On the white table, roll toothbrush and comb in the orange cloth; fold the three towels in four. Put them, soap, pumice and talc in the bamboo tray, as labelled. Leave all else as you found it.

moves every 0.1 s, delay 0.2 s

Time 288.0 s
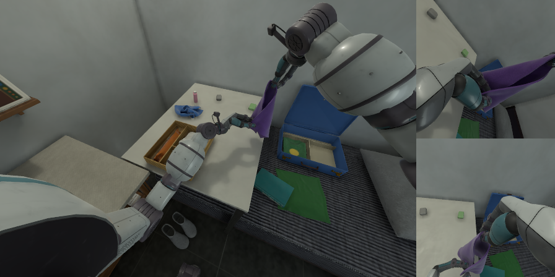C549 R574577393483597519574500568000t520546654i529562655m505560654e629568279 L558625383598506481482480404009t521458653i530430655m506429654e439654277 E522549

Lt500496500i500506499m500505500
Lt500495500m500505500
Lt500494500m500505500
Lt501491498i499508498m500502499
Lt502480493i499516494m500506497
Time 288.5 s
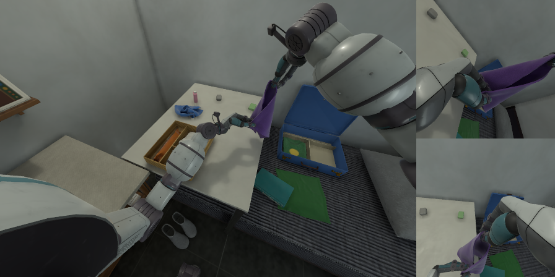C549 R574577393483597519574500568000t520546654i529562655m505560654e629568279 L558625383598506481482480404000t521455654i530435655m506437655e439654277 E522549

Lt504469487i498523490m501510494
Lt504467486i498522490
hold
hold
hold
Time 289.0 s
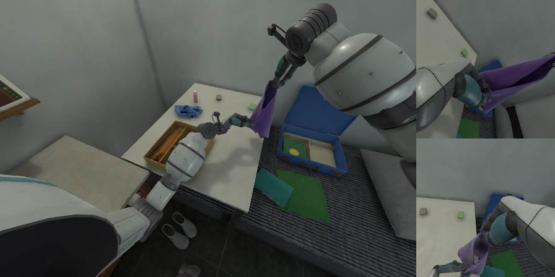C549 R574577393483597519574500568000t520546654i529562655m505560654e629568279 L558625383598506481482480404000t521454654i531438655m507439654e439654277 E522549

hold
R502503498502500502500 L491492508502502505500
R505506497503500503500 L481483515505503511500
R507508496503499503500 L476477519506504513500
R506508496503499503500 L478479518506505514500
R507510496503499503500 L480479517506505514500
R507509496503499503500 L484477515506505514500
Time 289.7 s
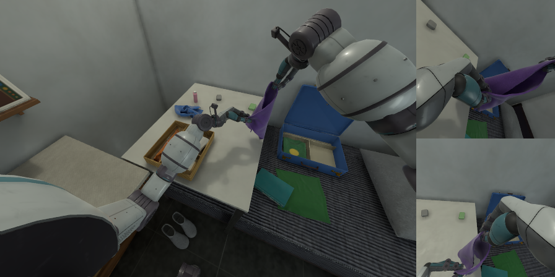C549 R576579392479595522573500568000t520546654i529562655m505560654e632573275 L551619389595521477481484403000t521454654i531437655m507439654e430647290 E522549

R508509496503498503500 L488477513506505515500
R509509496504498503500 L491476511507505516500
R509510496504498504500e511508483 L494475510507505516500
R509511495503498504500 L496475509507505516500
R508510495503498503500 L497475508507504516500
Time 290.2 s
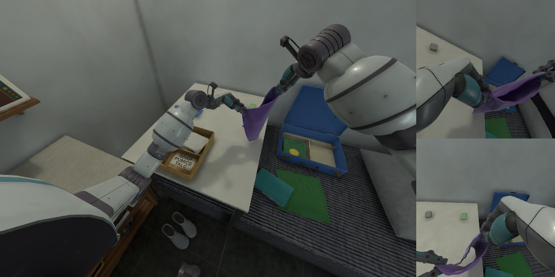C549 R579583390474593527571499570000t520546654i529562655m505560654e635577269 L544610395585546474477488403000t521454654i531437655m507439654e424636306 E522549

R507511496503498503500 L497476508507504516500
R507511497503497504500 L498476507507505516500
R507511497503497504500 L499476507507505516500
R506513497503498503500 L502477505507504516500
R504513497503498503500 L504478504507504516500
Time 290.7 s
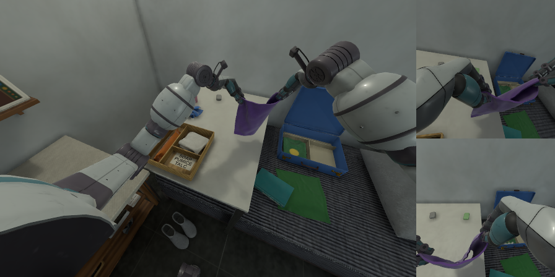C549 R583589388467589530568500574000t520546654i529562655m505560654e641583258 L541597399564573476471494405000t521454654i531437655m507439654e424616326 E522549

R503513498503497503500 L505477503508504516500
R503514499503497504500 L506477503508503516500
R502515499503497504500 L507478502508503516500
R502515499503497503500 L507478502508504515500
R502515499503497503500 L507478501508504515500
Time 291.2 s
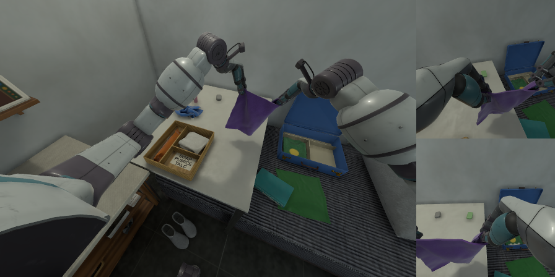C549 R585596387460585533564500577000t520546654i529562655m505560654e642589251 L542586402538591484467497406000t521454654i531437655m507439654e430600339 E522549

R502514499503498503500 L507480501508503515500
R502508499502499502500e503503491 L505487500505502510500
hold
hold
hold
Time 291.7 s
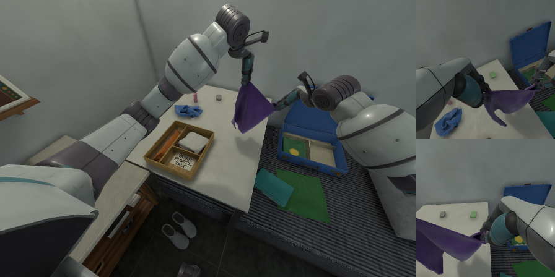C549 R585602387455582535561500579000t521546654i529562655m505560654e643592247 L544578403516599493462500408000t521453654i531437655m507439654e437588346 E522549

hold
L499499501
hold
hold
hold
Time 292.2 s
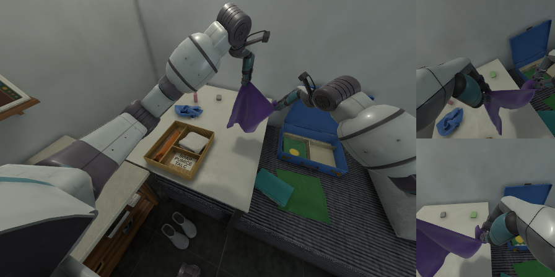C549 R585602387455582535561500579000t521546654i529562655m505560654e643592247 L544578403516599493462500408000t521453654i531437655m507439654e437588345 E522549

hold
hold
hold
hold
hold
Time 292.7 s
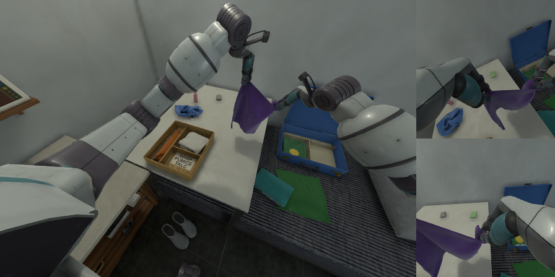C549 R585602387455582535561500579000t521546654i529562655m505560654e643592247 L544578403516599493462500408000t521453654i531437655m507439654e437588345 E522549

hold
hold
hold
hold
hold
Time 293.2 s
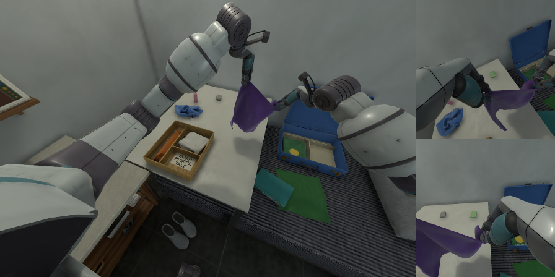C549 R585602387455582535561500579000t521546654i529562655m505560654e643592247 L544578403516599493462500408000t521453654i531437655m507439654e437588345 E522549

R501502499500499500500t504528488i499483492m501494496
R502503499501499501500t502511495i500499498m500507499
R503503499501500501500t501492499i501516501m500522502
Rt501485500i502520501m501517501
R502501500501500501500t499482501i501522500m501517501
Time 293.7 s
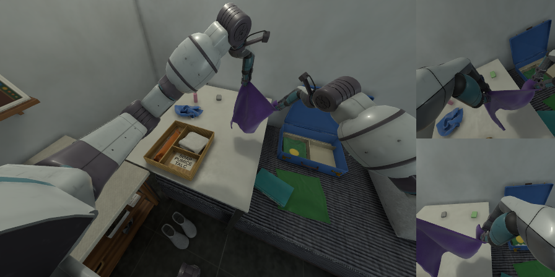C549 R585603387454581535561500580000t520546653i528564655m505562653e643592246 L544578403516599493462500408000t521453654i531437655m507439654e437588345 E522549

R501500500t499486500i501511499m500509499
Rt500496500i500503499m500506500
hold
Rt500502500
hold
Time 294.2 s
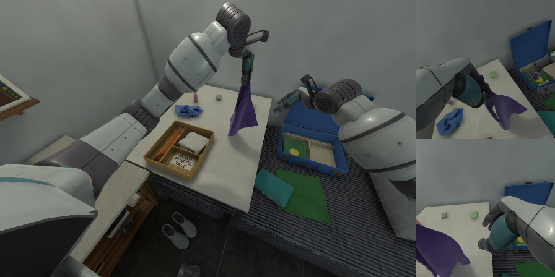C549 R586603387453580536561500579036t521529653i530586655m506585654e643593245 L544578403516598493462500408000t521453654i531437655m507439654e437588345 E522549

hold
hold
hold
R506502495503501503500
R512504491506502507500
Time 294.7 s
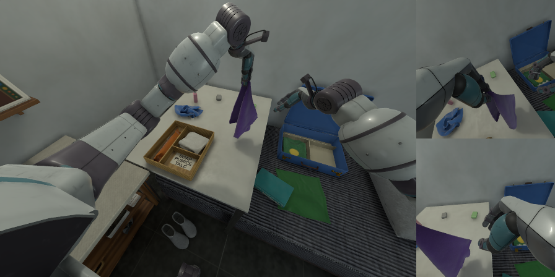C549 R586603387453580536561500579035t522530653i530585654m506585655e643593245 L544578403516598493462500408000t521453654i531437655m507439654e437589345 E522549

R516507488507503508500
R515506489507503508500
R511510489508504509500
R507513490509505510500
R503519490510506510500
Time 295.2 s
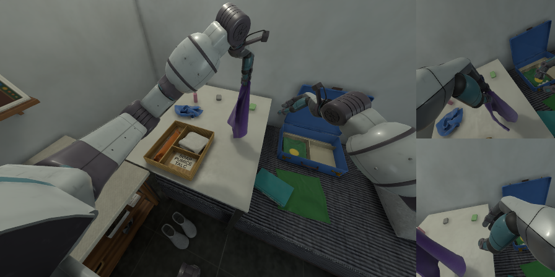C549 R592605383446570546564499577035t521530653i530585654m506585655e645599232 L544577403516598493462500408000t521453654i531437655m507439654e436589346 E522549

R500521490510507510500
R498524490511507511500e483535472
R497524491512507511500e477539473
R494526492512507511500e468545475
R492527493512508510500e459550477
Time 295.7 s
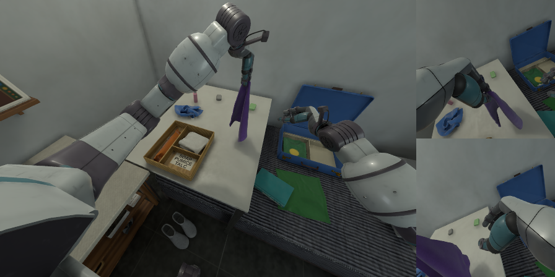C549 R593614378441549564573499569035t521530653i530585654m506585655e639615217 L544578403516598493462500408000t521453654i531437655m507439654e437589345 E522549

R490527495512508509500e450553480
R489528497512507509500e440554483
R488529498512507509500e431553485
R488528498511507508500e429547488
R492519499507506505500e450531493
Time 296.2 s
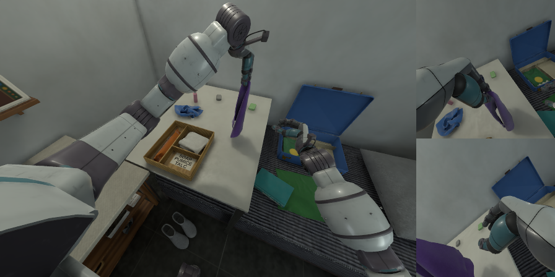C549 R589625376443527577580499560035t521530653i530585654m506585655e620636208 L544578403516598493462500408000t521453654i531437655m507439654e437589345 E522549

Re476514498
R499500501501501501500
R500501500
hold
hold
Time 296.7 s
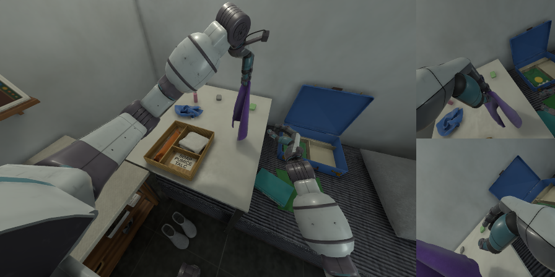C549 R586632375447514584584499554035t521530653i530585654m506585655e601648205 L544577403516598493462500408000t521453654i531437655m507439654e437588345 E522549

hold
hold
hold
hold
hold
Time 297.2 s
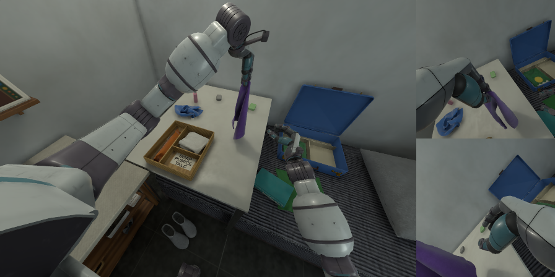C549 R586632375447514584584500554035t521530653i530585654m506585655e601648205 L544578403516598493462500408000t521453654i531437655m507439654e437589345 E522549

hold
hold
hold
hold
hold
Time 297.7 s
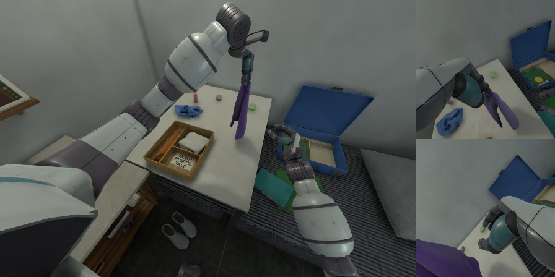C549 R586632375447514584584500554035t521530653i530585654m506585655e601648205 L544578403516598493462500408000t521453654i531437655m507439654e437589345 E522549

hold
hold
hold
hold
hold
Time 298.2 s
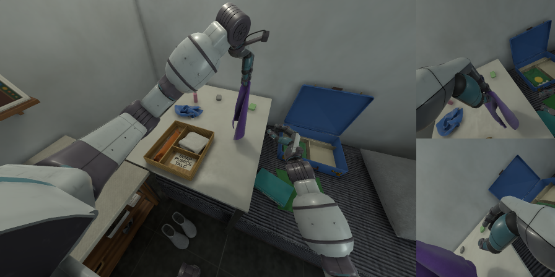C549 R586632375447514584584500554035t521530653i530585654m506585655e601648205 L544578403516598493462500408000t521453654i531437655m507439654e437589345 E522549

hold
hold
hold
hold
hold
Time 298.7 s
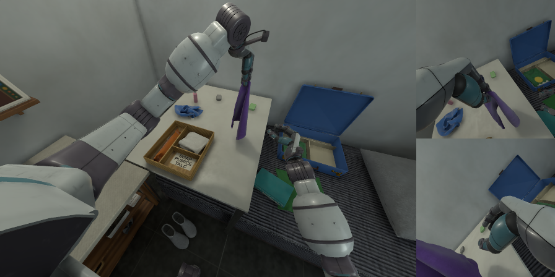C549 R586632375447514584584500554035t521530653i530585654m506585655e601648205 L544578403516598493462500408000t521453654i531437655m507439654e437589345 E522549

hold
hold
hold
hold
hold
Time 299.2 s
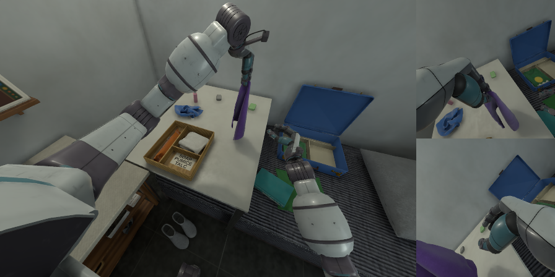C549 R586632375447514584584500554035t521530653i530585654m506585655e601648205 L544578403516598493462500408000t521453654i531437655m507439654e437589345 E522549

hold
hold
hold
hold
hold
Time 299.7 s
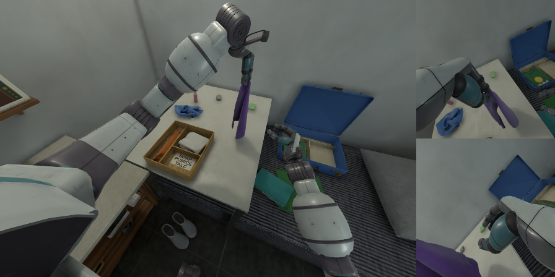C549 R586632375447514584584500554035t521530653i530585654m506585655e601648205 L544578403516598493462500408000t521453654i531437655m507439654e437589345 E522549

hold
hold
hold
hold
hold
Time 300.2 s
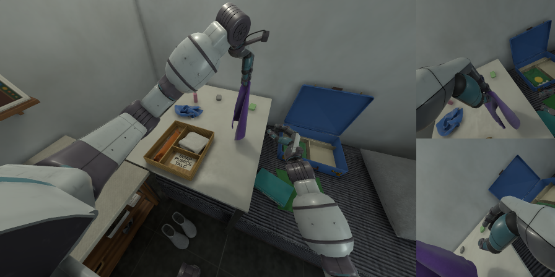C549 R586632375447514584584500554035t521530653i530585654m506585655e601648205 L544578403516598493462500408000t521453654i531437655m507439654e437589345 E522549

hold
hold
hold
hold
hold
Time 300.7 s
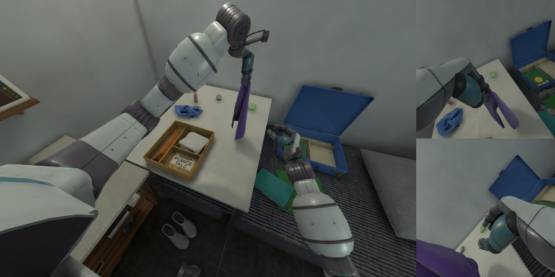C549 R586632375447514584584500554035t521530653i530585654m506585655e601648205 L544578403516598493462500408000t521453654i531437655m507439654e437589345 E522549

hold
hold
hold
hold
hold
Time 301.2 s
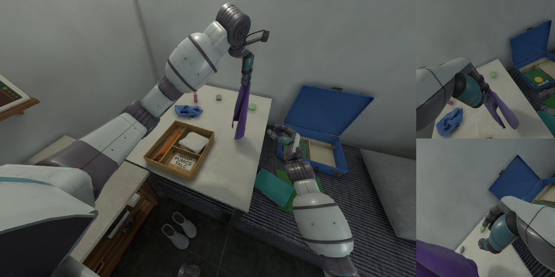C549 R586632375447514584584500554035t521530653i530585654m506585655e601648205 L544578403516598493462500408000t521453654i531437655m507439654e437589345 E522549

hold
hold
hold
hold
hold
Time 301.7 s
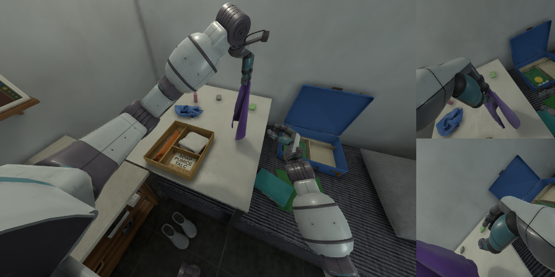C549 R586632375447514584584500554035t521530653i530585654m506585655e601648205 L544578403516598493462500408000t521453654i531437655m507439654e437589345 E522549

hold
hold
hold
hold
hold
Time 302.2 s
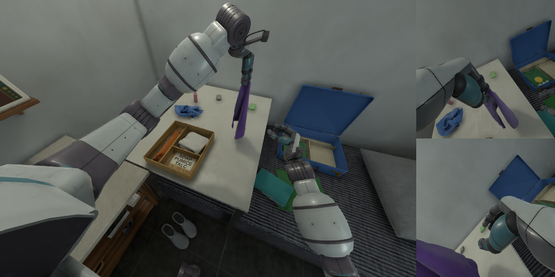C549 R586632375447514584584500554035t521530653i530585654m506585655e601648205 L544578403516598493462500408000t521453654i531437655m507439654e437589345 E522549

hold
hold
hold
hold
hold
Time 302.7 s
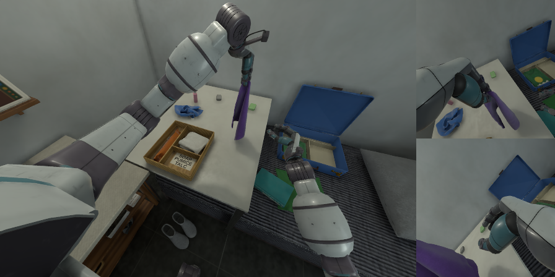C549 R586632375447514584584500554035t521530653i530585654m506585655e601648205 L544578403516598493462500408000t521453654i531437655m507439654e437589345 E522549

hold
hold
hold
hold
hold
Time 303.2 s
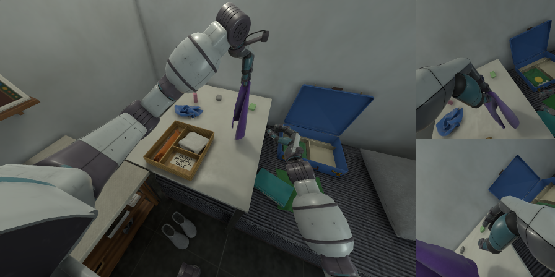C549 R586632375447514584584500554035t521530653i530585654m506585655e601648205 L544578403516598493462500408000t521453654i531437655m507439654e437589345 E522549

hold
hold
hold
hold
hold
